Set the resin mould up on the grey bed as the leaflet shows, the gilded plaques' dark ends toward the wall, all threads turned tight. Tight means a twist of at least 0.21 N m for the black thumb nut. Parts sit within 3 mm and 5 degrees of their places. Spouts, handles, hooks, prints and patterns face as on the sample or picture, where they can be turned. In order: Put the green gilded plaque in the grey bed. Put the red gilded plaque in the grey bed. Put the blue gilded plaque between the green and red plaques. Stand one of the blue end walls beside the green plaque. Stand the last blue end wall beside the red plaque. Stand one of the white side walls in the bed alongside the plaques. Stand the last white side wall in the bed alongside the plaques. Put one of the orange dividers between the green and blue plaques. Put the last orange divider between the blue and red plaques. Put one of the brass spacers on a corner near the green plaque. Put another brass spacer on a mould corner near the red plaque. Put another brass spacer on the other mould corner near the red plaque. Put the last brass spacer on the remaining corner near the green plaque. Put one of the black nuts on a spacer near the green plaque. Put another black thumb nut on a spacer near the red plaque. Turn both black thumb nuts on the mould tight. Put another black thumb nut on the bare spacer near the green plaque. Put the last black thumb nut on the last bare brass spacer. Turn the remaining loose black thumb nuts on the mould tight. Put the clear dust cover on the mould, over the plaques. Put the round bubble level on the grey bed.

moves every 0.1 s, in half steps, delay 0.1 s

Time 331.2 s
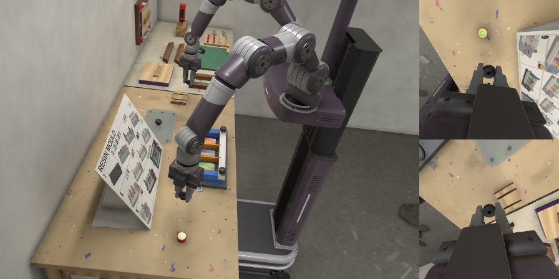C538 R500695603499600499410500543026e535577595 L504697424499600499410500543025e539585448

hold
hold
hold
L505494505500500500500
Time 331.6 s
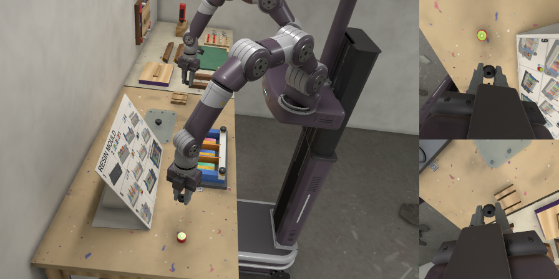C538 R498695602500600500410500543026e535577595 L503698422500600500410500543025e539585447

hold
hold
hold
R502498498 L502498502500498500500
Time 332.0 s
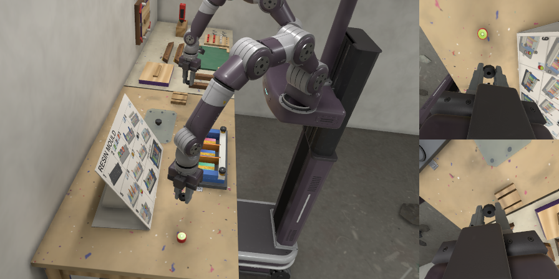C538 R499695602500600500410500543026e535577595 L504698423500600500410500543025e539585447

R504500491500494500500 L503498515500492500500
R505502478500484500500 L502500531500484500500
R505504456500470500500 L499502553500470500500
R504506431500458500500 L497504573500456500500
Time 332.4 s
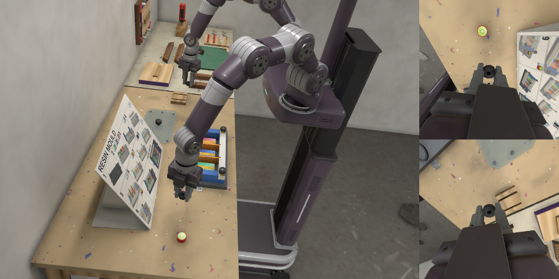C538 R499695600500600500408500538026e534577593 L503698426500600500407500537025e538585449

R508510408500444500500 L497502581502452500500
R509510391498434500500 L496502583502452500500
R510510386498430502500 L496504597502444500500
R510510386498428502500 L496506616502432500500
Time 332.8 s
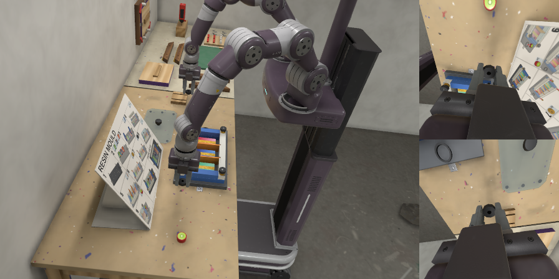C538 R500697581500600501400500499026e533577581 L502699442500600499400500504025e535582458

R510512388498426500500 L494508623502426500500
R507514389498428500500 L495512620502428500500
R506516397498432500500 L497516591502438500500
R507518409498436500500 L500518559502452500500
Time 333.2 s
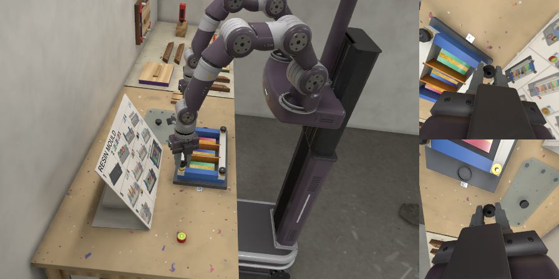C538 R502700556500600501415500447026e534580564 L500701467500600499412500453025e532582474

R506518434498448502500 L500522529502472500500
R504518460498462502500 L502522511
R502520482498480500500 L502512502
R501520496
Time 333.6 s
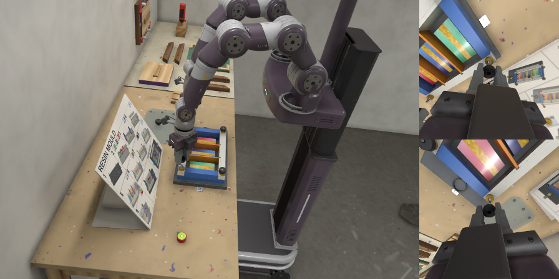C538 R503705541500600500443500418026e535585554 L500706475500600500425500434025e529586479

R502512502
hold
hold
hold
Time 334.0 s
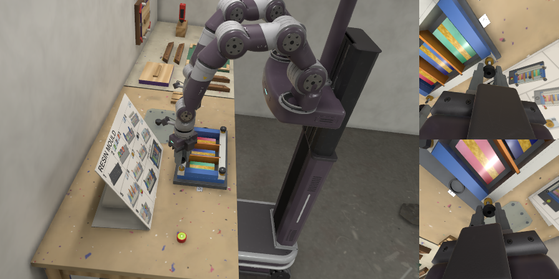C538 R503708541500600500445500417026e534588553 L500707475500600500425500434025e529586479

R503502503 L504502499
R505504505 L505504497
R505504505 L505506497
R503504503 L504508501
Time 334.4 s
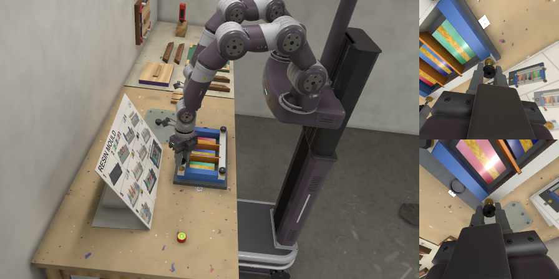C538 R503709541500600500445500417026e534588554 L500707475500600500425500434025e529587478

R502504502 L502510502
R502504502 L502508500
R502504502 L502504500
R502506500 L504506501
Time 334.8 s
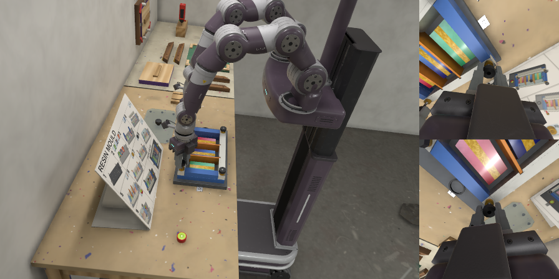C538 R503710541500600500445500417026e534589554 L500710475500600500425500434025e529588478

R502508500 L504510501
R502496500 L502496500
L502490500
hold
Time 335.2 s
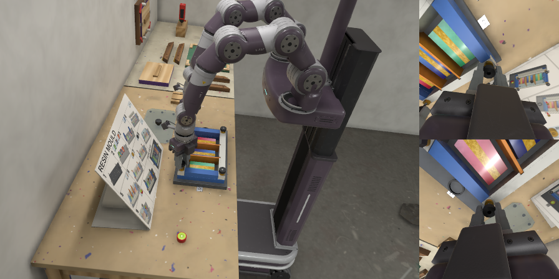C538 R503710541500600500445500417026e533590553 L500710475500600500425500434025e528589478

hold
hold
hold
R500500500 L500500500498498500500
R498502498500498502500
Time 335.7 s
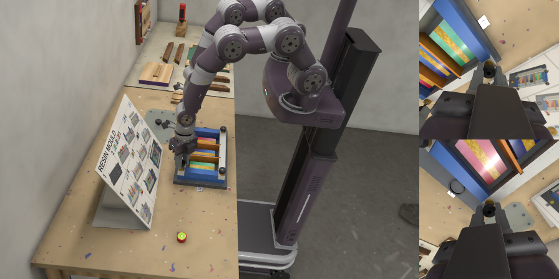C538 R503710541500600500445500417026e534590553 L500710475500600500425500434025e528589478

R502502502 L503500503
R505498507 L507500504
R507498508 L507498504
L508498502500500498500
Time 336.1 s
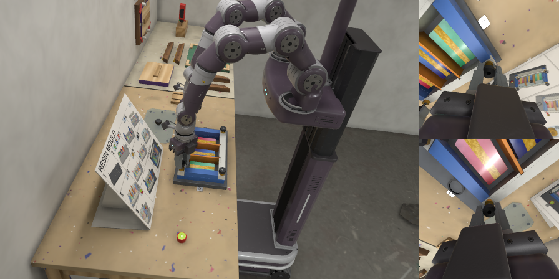C538 R503711541499600499445499416026e534590554 L500710475500600499425499433025e528589479

R502498500 L504498499
R501498496 L501498496
R500498498 L500498498
R502498502 L502498500
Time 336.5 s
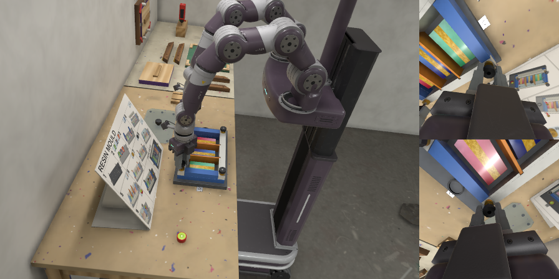C538 R503711541499600500445499416026e534590553 L500710475501600500425501433025e528589478

L504498501
hold
hold
R503500503
L503500503
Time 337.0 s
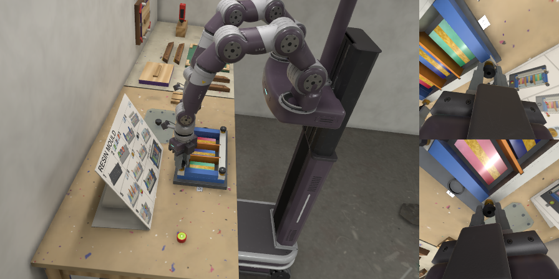C538 R503711541500600500445500416026e534590553 L500710475501600500425500433025e528589478

R504502501 L503502503500502500500
R502506500 L502506500
R502508500 L502510500
R502508502 L504510501
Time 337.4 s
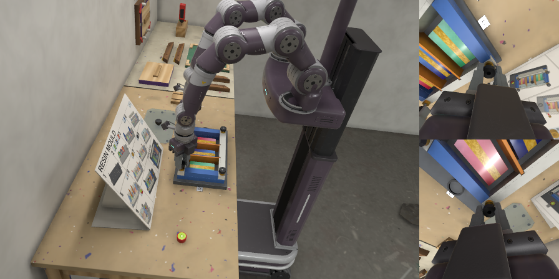C538 R503711541499600500445500416026e533591553 L500711475501600500425500434025e528590478

R502506502500502500500
hold
R502500502500500500500
hold
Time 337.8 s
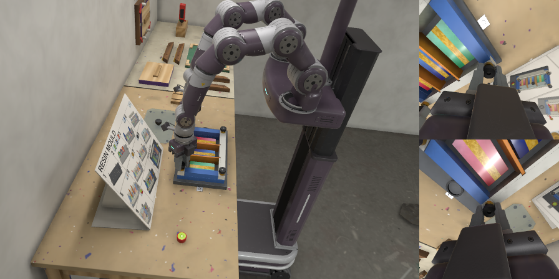C538 R503713541500600500445500417026e533592553 L500712475501600500425500434025e528591478

hold
R502500502500546500500 L504504501500546500500
R503500503500594500500 L504504501500592500500
R503500503500610500500 L504504501500610500500
R503500503500610500500 L504504501500612500500
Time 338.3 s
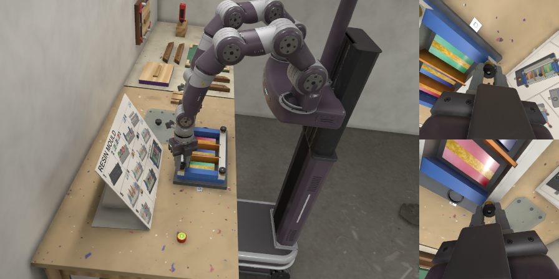C538 R503713541500600500420500440026e533592553 L500712475501600500407501462025e528591478

R503500503500610500500 L504504501500612500500
R504500501500612500500 L504504501500612500500
R504500501500612500500 L504504501500612500500
R504500501500610500500 L504504501500612500500
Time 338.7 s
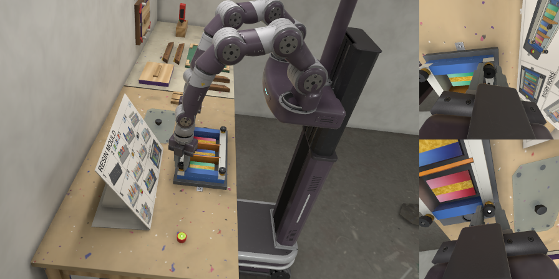C538 R503713541500600500402500519026e533592553 L500712475501600499410501544025e527591478

R504500501500610500500 L504504501500612500500
R504500501500612500500 L504504501500612500500
R504500501500612500500 L504504501500612498500
R504500501500610500500 L504504501500612498500
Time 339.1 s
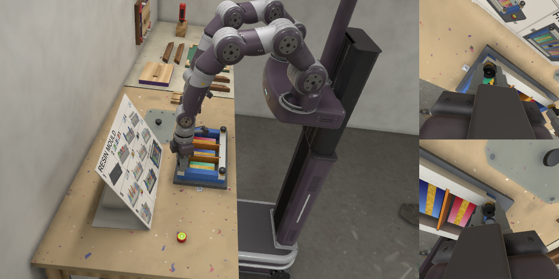C538 R503713541500600500449500586026e533592553 L500712475500600499472501596025e527591478

R504500501500610500500 L504504501500612500500
R504500499500610500500 L504504501500612500500
R504500499502610500500 L504504501500612500500
R504500499500610500500 L504504501500612500500
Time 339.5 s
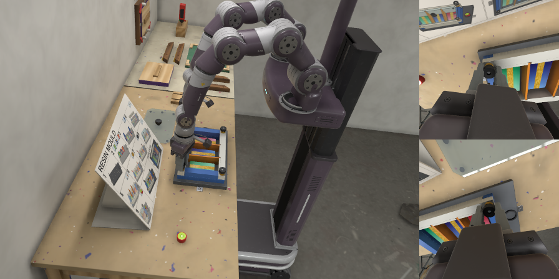C538 R504713541501600500529500596026e533592553 L500712475500600500553500585025e527591478

R504500499500612500500 L504504501498612500500
R502500498500612500500 L504504501498612500500
R502500498500610500500 L504504501500612498500
R502500498500610500500 L504504501500612498500
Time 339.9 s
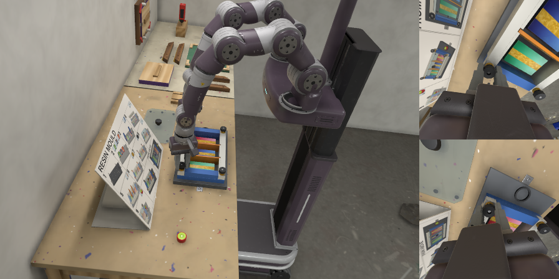C538 R503713541501600500591499542026e533593553 L500712475500600499598500518025e527591478

R502500500500612502500 L504504501500612500500
R502500500500612502500 L504504501500614500500
R502500500500610502500 L504504501500612498500
R502500500500602502500 L504504501500604498500
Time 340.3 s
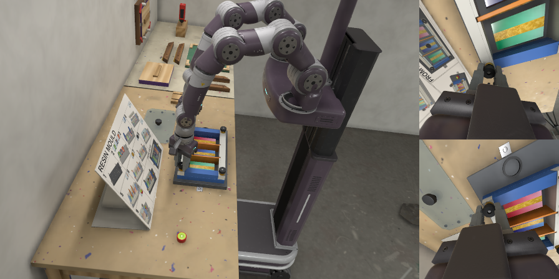C538 R503713541501600500592499460026e533593553 L500712475500600500579500438025e527591478

R502500500500564500500 L504504501500566500500
R502500500500524500500
hold
hold
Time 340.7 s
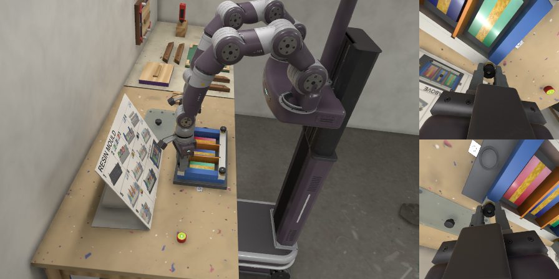C538 R503713541500600500562500421026e533593553 L500712475500600500540500408025e527591478

L502498500
hold
hold
hold
R502500500500498500511 L502498500500500500513
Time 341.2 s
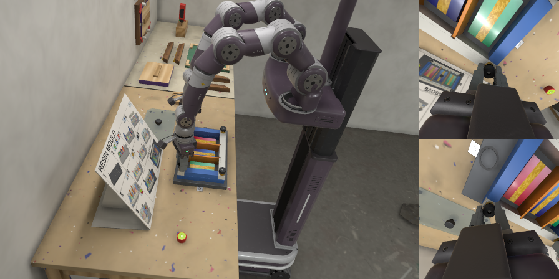C538 R503713541500600500561500421026e533593553 L500712475500600500540500408025e527591478

hold
hold
hold
R502498500500498500500 L502498502500496500500
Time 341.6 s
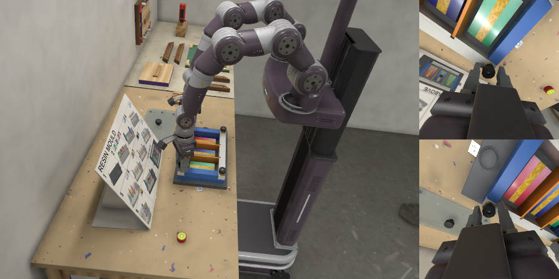C538 R503713541501600500562500422037e533593553 L500712475501600500540500408038e527591478

R502498500500462500500 L502500502500462500500
R502500502500416500500 L502502502498418500500
R502500502500390500500 L502502500498392500500
R504498501500386500500 L504500501500386502500
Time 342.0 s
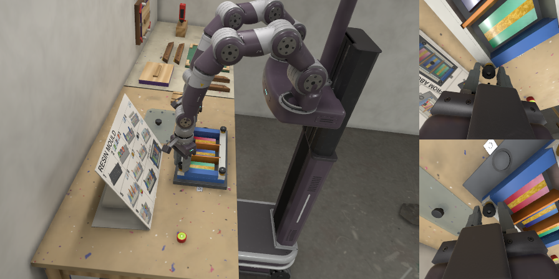C538 R503713541501600500588500453037e533593553 L500713475501600500573499432038e527591478

R504498501500384500500 L504498501500384502500
R503498503500384500500 L502498500500384500500
R502500502500386500500 L502498502500386500500
R502500500500386500500 L502498502500386500500
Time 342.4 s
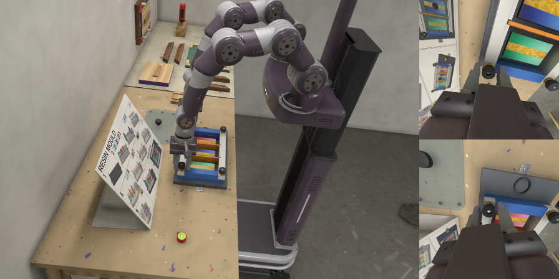C538 R504713541500600501593500538037e533593553 L500713475500600500599500512038e527591478

R502500500500386498500 L502498502500386500500
R502498502500386498500 L502498500500384500500
R502498502498384500500 L502498500500384500500
R503498503498384500500 L502498500500386500500
